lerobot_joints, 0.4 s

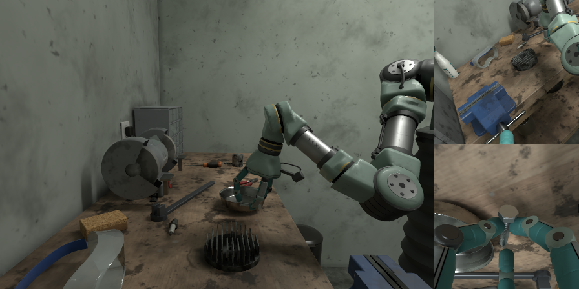R joints 45 -13 55 119 73 143 53, 402 -443 938, 10 -24 -97, 99 -11 13, 22, tips 0 -11 146, 9 6 147, -31 18 147. L joints 21 25 -6 137 -120 80 -124, 408 50 1155, 32 -94 -12, -94 -33 12, 142, tips 0 82 147, 71 -41 147, -71 -41 147. Torso joints 441. Camera 909 -22 1209, -66 -73 -17, -75 67 1
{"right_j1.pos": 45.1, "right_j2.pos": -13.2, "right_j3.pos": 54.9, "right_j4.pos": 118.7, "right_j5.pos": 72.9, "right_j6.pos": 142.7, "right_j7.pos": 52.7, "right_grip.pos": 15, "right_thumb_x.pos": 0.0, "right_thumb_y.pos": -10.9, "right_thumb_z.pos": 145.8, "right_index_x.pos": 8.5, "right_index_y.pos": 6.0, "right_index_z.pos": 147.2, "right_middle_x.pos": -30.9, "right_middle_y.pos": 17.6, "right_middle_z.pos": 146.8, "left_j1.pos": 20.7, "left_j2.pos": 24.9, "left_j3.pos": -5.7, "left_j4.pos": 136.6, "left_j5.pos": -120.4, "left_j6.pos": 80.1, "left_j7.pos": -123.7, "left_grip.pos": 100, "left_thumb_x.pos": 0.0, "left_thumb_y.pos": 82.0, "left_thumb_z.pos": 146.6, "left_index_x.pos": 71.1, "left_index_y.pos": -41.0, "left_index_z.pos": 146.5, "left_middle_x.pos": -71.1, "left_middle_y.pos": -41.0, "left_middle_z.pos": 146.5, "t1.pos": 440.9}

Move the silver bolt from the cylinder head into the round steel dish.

{"right_j1.pos": 46.9, "right_j2.pos": -13.5, "right_j3.pos": 55.5, "right_j4.pos": 119.1, "right_j5.pos": 71.1, "right_j6.pos": 142.5, "right_j7.pos": 51.2, "right_grip.pos": 5, "right_thumb_x.pos": 0.0, "right_thumb_y.pos": -2.5, "right_thumb_z.pos": 141.4, "right_index_x.pos": -0.2, "right_index_y.pos": -6.1, "right_index_z.pos": 140.0, "right_middle_x.pos": -31.0, "right_middle_y.pos": 17.4, "right_middle_z.pos": 147.0, "left_j1.pos": 20.7, "left_j2.pos": 24.9, "left_j3.pos": -5.7, "left_j4.pos": 136.6, "left_j5.pos": -120.4, "left_j6.pos": 80.1, "left_j7.pos": -123.7, "left_grip.pos": 100, "left_thumb_x.pos": 0.0, "left_thumb_y.pos": 82.0, "left_thumb_z.pos": 146.6, "left_index_x.pos": 71.1, "left_index_y.pos": -41.0, "left_index_z.pos": 146.5, "left_middle_x.pos": -71.1, "left_middle_y.pos": -41.0, "left_middle_z.pos": 146.5, "t1.pos": 440.9}
